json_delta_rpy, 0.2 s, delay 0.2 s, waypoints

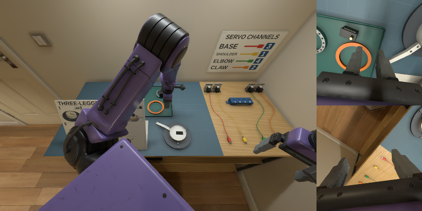R 399 -148 1115, 0 0 -100, 0 100 0, 94. L 484 332 893, -1 0 -100, -73 -68 1, 32. Base. Head 43 52. Camera 107 51 1478, 45 42 -79, 68 -73 0

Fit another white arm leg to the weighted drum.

{"right": {"position": {"x": -1.8, "y": 0.1, "z": 0.4}, "rotation": {"roll": -0.1, "pitch": 0.0, "yaw": 0.0}}, "left": {"position": {"x": -47.0, "y": 128.6, "z": 0.7}, "rotation": {"roll": 0.2, "pitch": -0.6, "yaw": 44.3}}, "head": {"pan": -0.1, "tilt": 0.0}}
